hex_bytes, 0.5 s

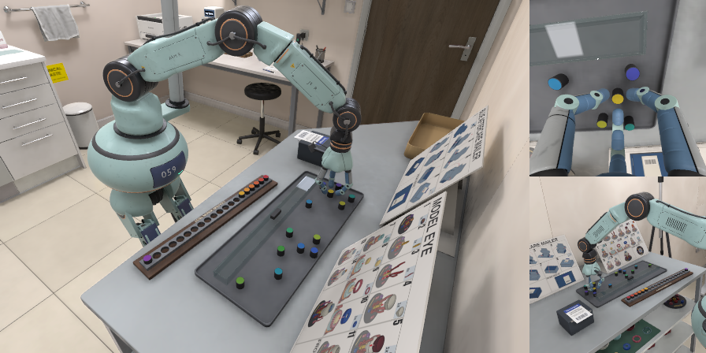R 226 567 733, -1 100 1, 94 0 35, 29, tips 0 -22 146, 20 11 147, -20 12 146. Base. Camera 604, 1 58 81, 100 -2 0

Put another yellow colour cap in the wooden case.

80080485B800800800E6680085D8007B57CB80284B7CF801800800800
